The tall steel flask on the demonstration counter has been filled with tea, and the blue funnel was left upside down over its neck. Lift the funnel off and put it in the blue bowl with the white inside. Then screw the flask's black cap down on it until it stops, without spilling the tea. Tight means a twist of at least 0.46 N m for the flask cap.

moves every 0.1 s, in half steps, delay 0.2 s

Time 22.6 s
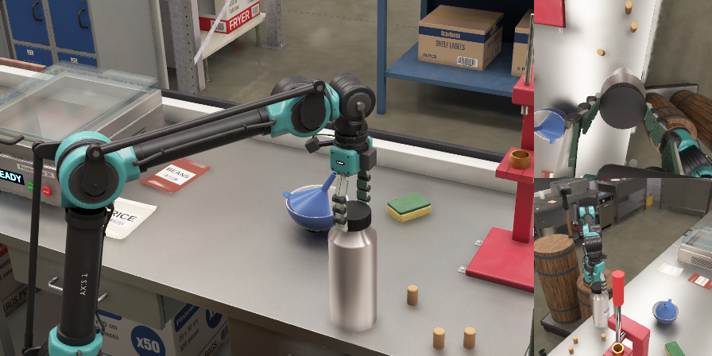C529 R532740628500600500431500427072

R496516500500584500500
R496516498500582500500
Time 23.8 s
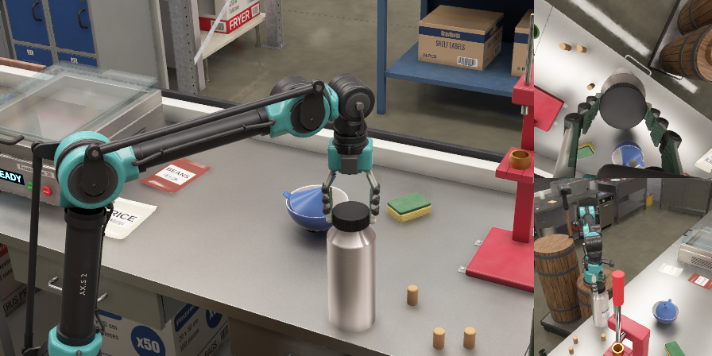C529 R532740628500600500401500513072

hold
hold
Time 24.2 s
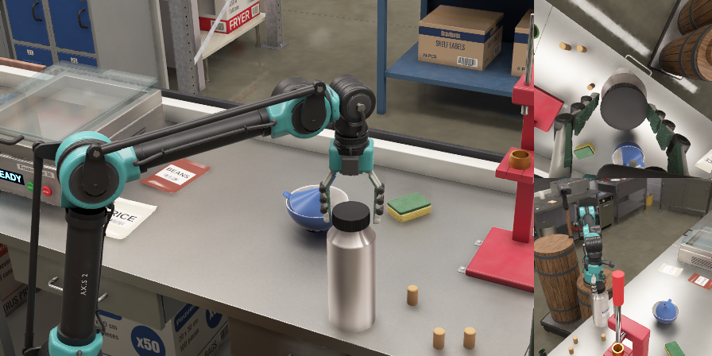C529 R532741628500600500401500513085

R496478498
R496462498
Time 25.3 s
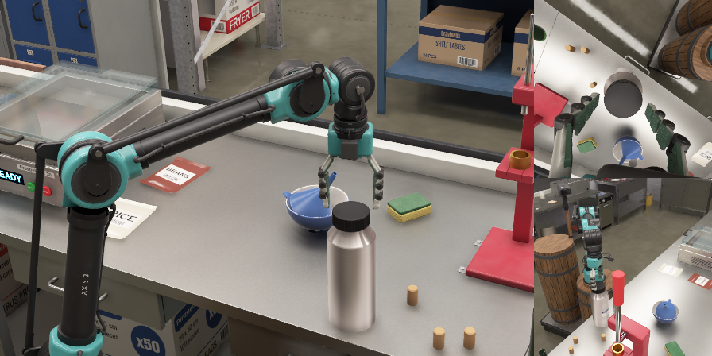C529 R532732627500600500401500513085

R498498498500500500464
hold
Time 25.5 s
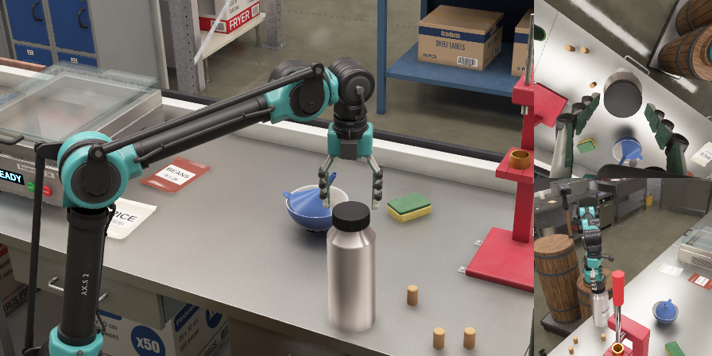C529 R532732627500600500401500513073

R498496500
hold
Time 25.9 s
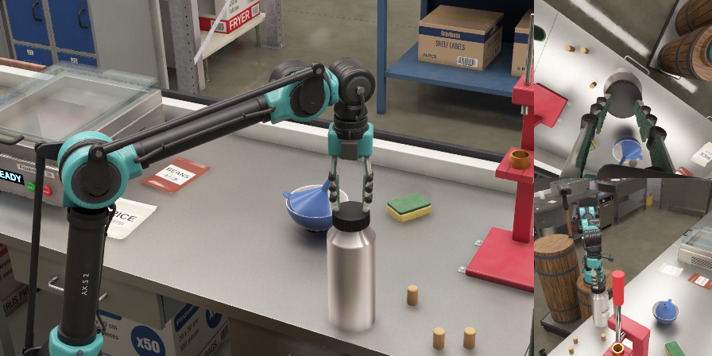C529 R532732627500600500401500513043

hold
hold
R496498500
hold
R496496500
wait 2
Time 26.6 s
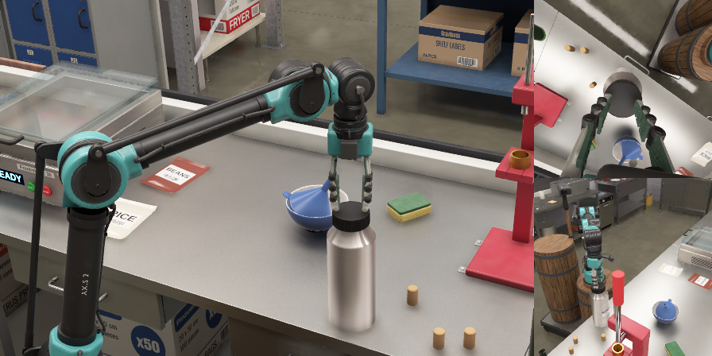C529 R532732628500600500401500513043

R496500498
R496514498
R498530500
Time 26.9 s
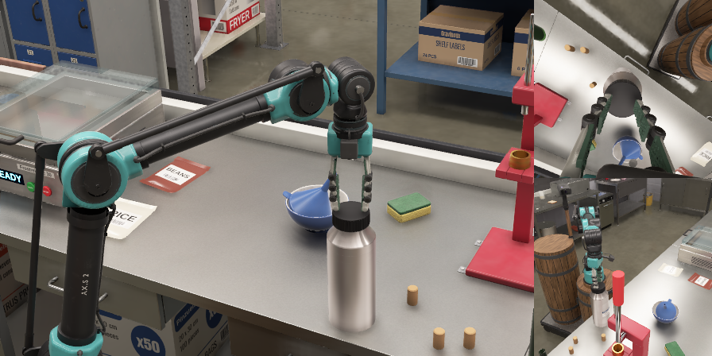C529 R531733627500600500401500513043

R498536500
R498540500
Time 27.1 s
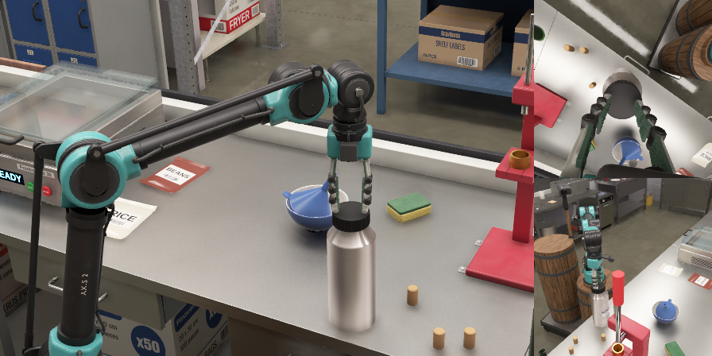C529 R531734627500600500401500513044

R500534500
R500530500500502502500
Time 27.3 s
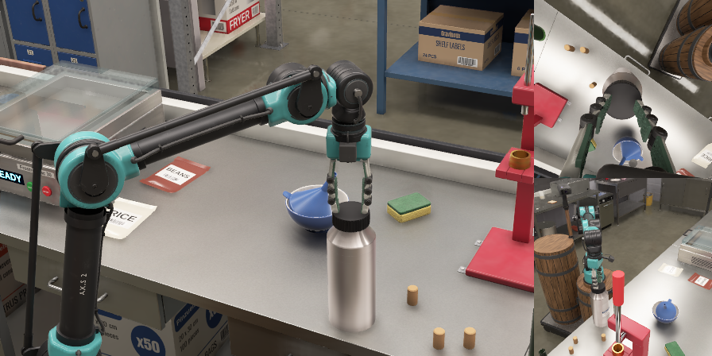C529 R531734627501600500401501513046

R500528500500510502500
R500528500500520502500
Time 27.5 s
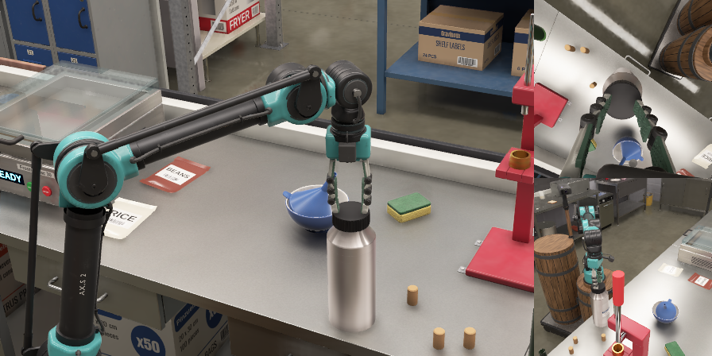C529 R531734627501600500401501513045

R500530500500528502500
R500530500500528502500
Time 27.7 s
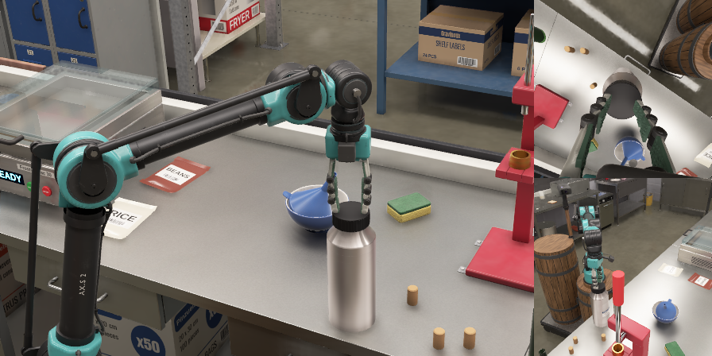C529 R531734627501600500402501519045

R500530500500520502500
hold
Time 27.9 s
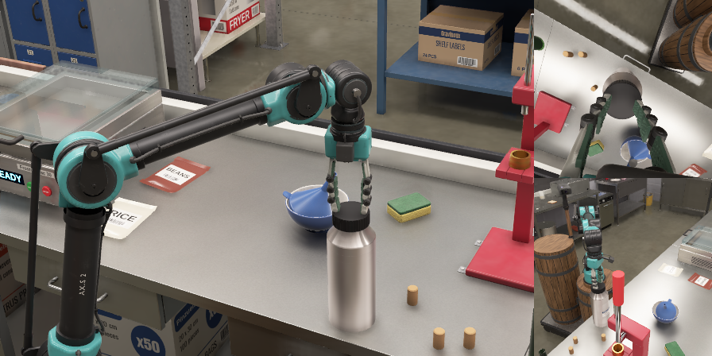C529 R531734628501600500404501527045

hold
R500498500500502502503
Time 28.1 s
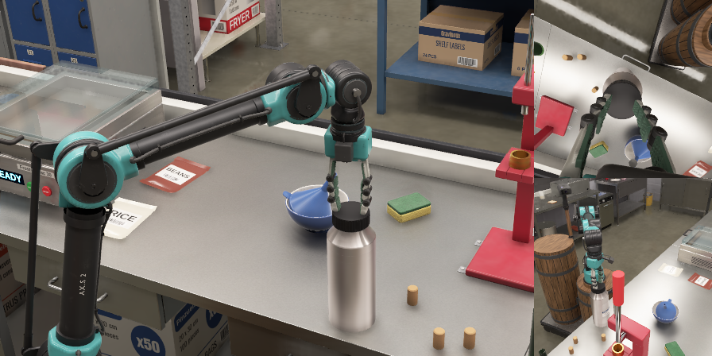C529 R531734628501600500404501529045

R500494498502500502540
R498478498502502502540
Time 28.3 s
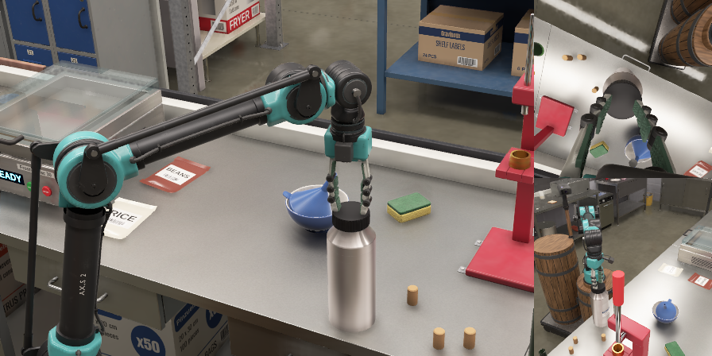C529 R531733628501600500404501529043

R494450498500502502540
R496424500500500500540
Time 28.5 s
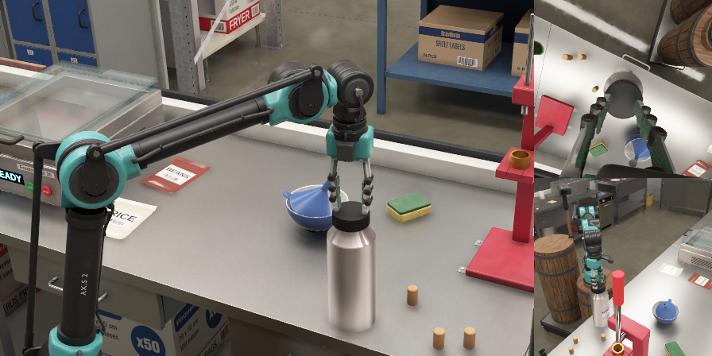C529 R532732627500600500404500529054

R496414500500500500540
R496426500500500500529
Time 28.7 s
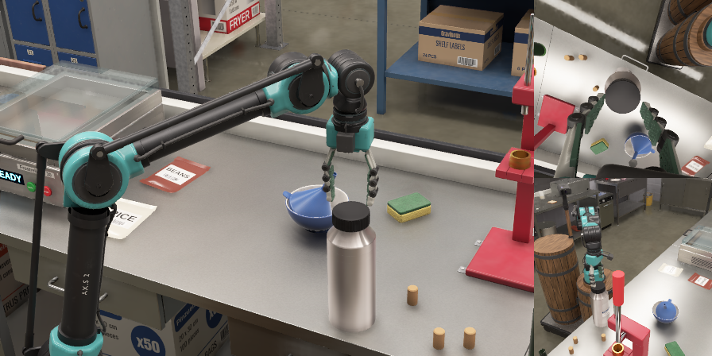C529 R532724627500600500404500529081

R496448500
R496472498
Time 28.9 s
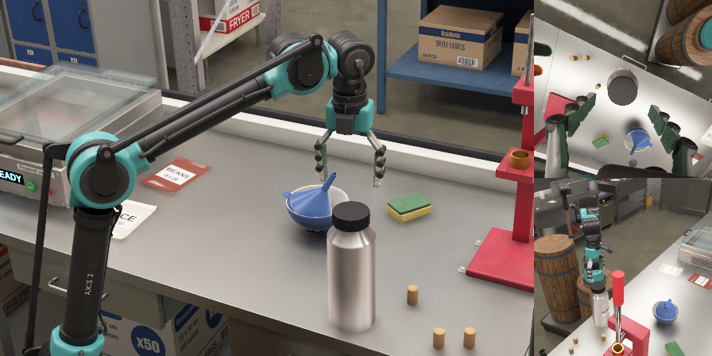C529 R531716627500600500404500529108

R496488498
hold
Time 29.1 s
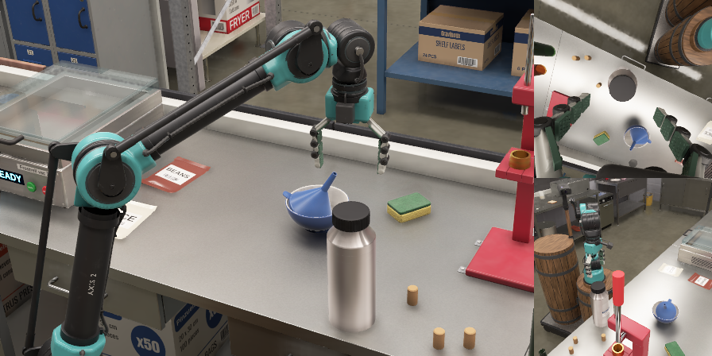C529 R531713627500600500404500529110

hold
hold
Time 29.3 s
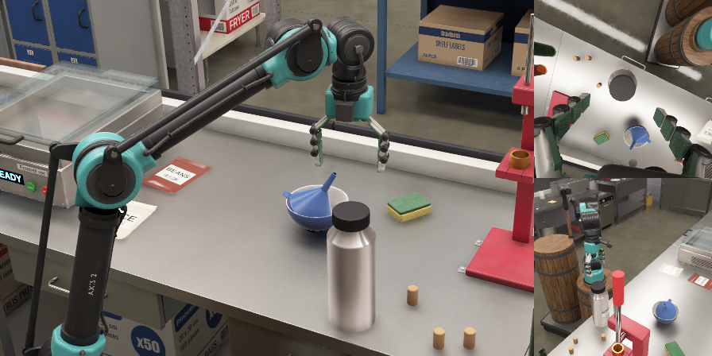C529 R531712627500600500404500529110

hold
hold
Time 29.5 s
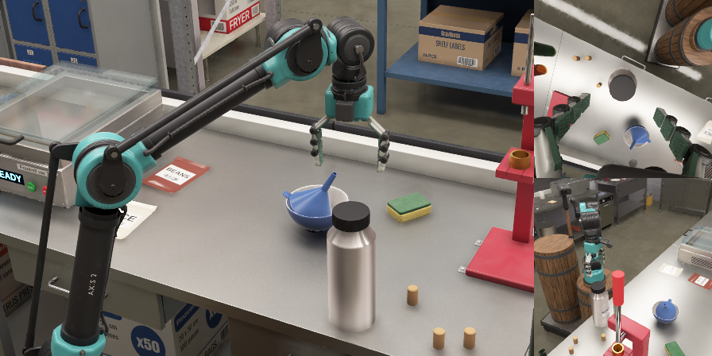C529 R531712627500600500404500529110

hold
hold
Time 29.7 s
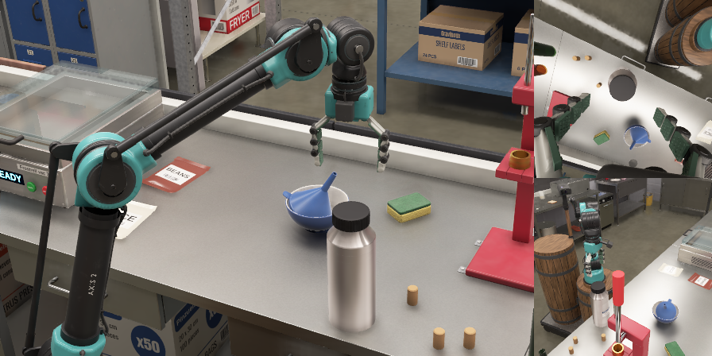C529 R531712627500600500404500529110

hold
hold
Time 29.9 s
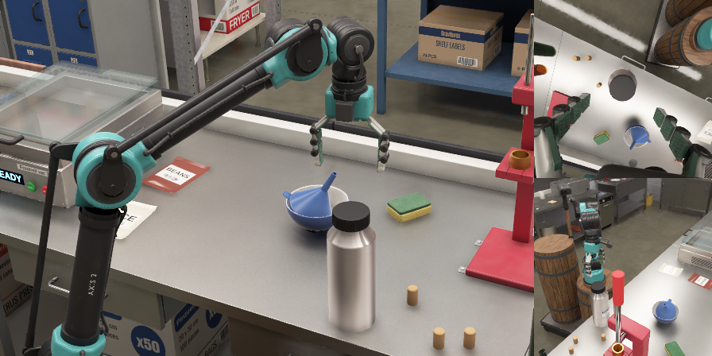C529 R531712627500600500404500529110

hold
hold
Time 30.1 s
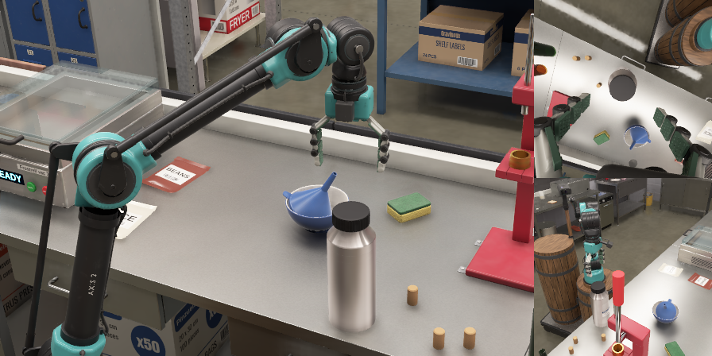C529 R531712627500600500404500529110

hold
hold
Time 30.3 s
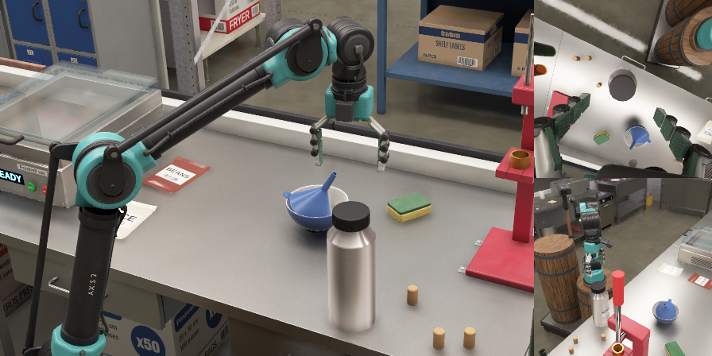C529 R531712627500600500404500529110

hold
hold
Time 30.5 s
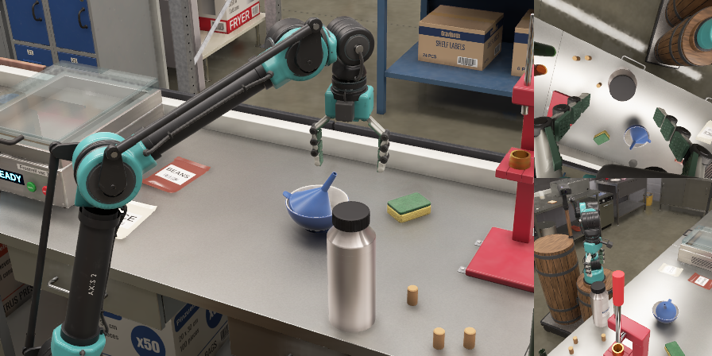C529 R531712627500600500404500529110

done
